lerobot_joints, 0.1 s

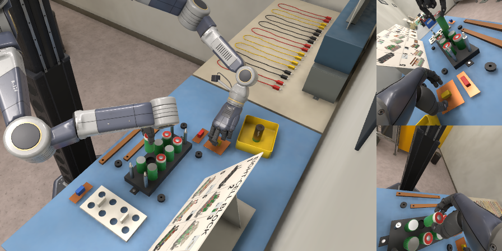R joints 22 63 -81 72 98 -93 -95, 408 -35 151, 0 0 -100, -81 59 0, 24, tips 15 26 124, 24 65 125, 6 66 126, -11 43 56, -22 42 51. L joints 33 63 -91 43 112 -66 -93, 553 177 52, 1 -1 -100, 1 100 -1, 42, tips 15 -18 124, 24 -75 126, 6 -76 125, -10 -40 66, -21 -40 59. Torso joints 721. Base. Camera 830 -519 889, -34 59 -73, 83 55 5
{"right_j1.pos": 21.6, "right_j2.pos": 62.8, "right_j3.pos": -80.9, "right_j4.pos": 72.2, "right_j5.pos": 98.2, "right_j6.pos": -93.0, "right_j7.pos": -94.5, "right_grip.pos": 25, "right_thumb_x.pos": 15.4, "right_thumb_y.pos": 26.4, "right_thumb_z.pos": 124.2, "right_index_x.pos": 24.3, "right_index_y.pos": 65.0, "right_index_z.pos": 125.1, "right_middle_x.pos": 5.6, "right_middle_y.pos": 65.8, "right_middle_z.pos": 125.6, "right_ring_x.pos": -10.5, "right_ring_y.pos": 43.3, "right_ring_z.pos": 55.7, "right_little_x.pos": -22.0, "right_little_y.pos": 42.0, "right_little_z.pos": 50.7, "left_j1.pos": 33.5, "left_j2.pos": 63.3, "left_j3.pos": -91.4, "left_j4.pos": 43.2, "left_j5.pos": 112.1, "left_j6.pos": -66.2, "left_j7.pos": -93.3, "left_grip.pos": 44, "left_thumb_x.pos": 15.3, "left_thumb_y.pos": -18.2, "left_thumb_z.pos": 124.3, "left_index_x.pos": 23.7, "left_index_y.pos": -75.4, "left_index_z.pos": 125.6, "left_middle_x.pos": 6.2, "left_middle_y.pos": -75.7, "left_middle_z.pos": 124.9, "left_ring_x.pos": -9.8, "left_ring_y.pos": -40.0, "left_ring_z.pos": 66.1, "left_little_x.pos": -21.0, "left_little_y.pos": -39.6, "left_little_z.pos": 59.3, "t1.pos": 721.3, "forward.pos": 0.0, "left.pos": 0.0, "turn_left.pos": 0.0}

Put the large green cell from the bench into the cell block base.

{"right_j1.pos": 21.9, "right_j2.pos": 61.8, "right_j3.pos": -81.2, "right_j4.pos": 71.9, "right_j5.pos": 97.4, "right_j6.pos": -92.3, "right_j7.pos": -95.7, "right_grip.pos": 10, "right_thumb_x.pos": 16.6, "right_thumb_y.pos": 47.2, "right_thumb_z.pos": 118.2, "right_index_x.pos": 22.7, "right_index_y.pos": 55.3, "right_index_z.pos": 122.1, "right_middle_x.pos": 5.5, "right_middle_y.pos": 54.8, "right_middle_z.pos": 121.5, "right_ring_x.pos": -10.7, "right_ring_y.pos": 43.6, "right_ring_z.pos": 55.5, "right_little_x.pos": -21.6, "right_little_y.pos": 42.0, "right_little_z.pos": 50.7, "left_j1.pos": 33.5, "left_j2.pos": 63.3, "left_j3.pos": -91.5, "left_j4.pos": 43.3, "left_j5.pos": 112.1, "left_j6.pos": -66.1, "left_j7.pos": -93.2, "left_grip.pos": 44, "left_thumb_x.pos": 15.4, "left_thumb_y.pos": -18.1, "left_thumb_z.pos": 124.3, "left_index_x.pos": 23.7, "left_index_y.pos": -75.4, "left_index_z.pos": 125.6, "left_middle_x.pos": 6.2, "left_middle_y.pos": -75.8, "left_middle_z.pos": 124.9, "left_ring_x.pos": -9.9, "left_ring_y.pos": -40.0, "left_ring_z.pos": 65.6, "left_little_x.pos": -20.7, "left_little_y.pos": -39.6, "left_little_z.pos": 59.5, "t1.pos": 721.3, "forward.pos": 0.0, "left.pos": 0.0, "turn_left.pos": 0.0}
